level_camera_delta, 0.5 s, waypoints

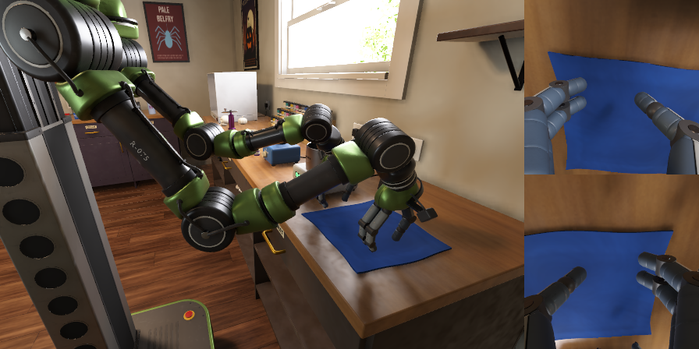R 261 343 454, -5 100 7, -94 -3 -33, 56, tips 0 -37 146, 12 37 147, -12 35 147. L 203 340 640, 0 100 0, 95 -1 30, 54, tips 0 35 145, 12 -36 147, -12 -36 147. Camera 1257, -1 38 93, 100 2 0

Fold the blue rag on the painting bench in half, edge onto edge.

R554469505500500500500t500500500i500499500m500500500 L554459506500500500498t500500500i500502500m500502500
